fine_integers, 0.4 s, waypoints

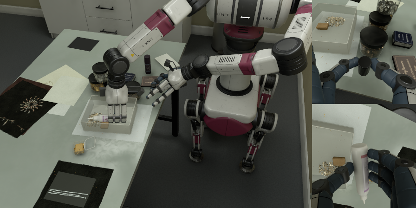R 676 -392 857, 12 -8 -99, 90 42 8, 21, tips 0 -25 145, 23 14 146, 0 13 146, -23 13 146. L 437 -323 817, 16 -86 -49, -98 -18 -1, 15, tips 0 18 145, 23 -88 141, 0 -14 146, -23 -88 141. Camera 1381 6 1670, -68 -24 -69, -28 96 -5
67553,-39215,85666,16143,25200,-75,2075,0,-2502,14510,2303,1382,14642,0,1343,14626,-2303,1305,14590,43718,-32326,81714,17369,-14562,10219,1479,0,1826,14450,2303,-8830,14052,0,-1423,14603,-2303,-8832,14051

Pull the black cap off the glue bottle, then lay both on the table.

70839,-36893,83396,21471,21551,558,566,0,-874,13990,2303,472,14312,0,453,14302,-2303,597,14298,41338,-33041,76629,17352,-14746,10316,0,0,201,13821,2303,-8849,14064,0,880,13500,-2303,-8849,14064
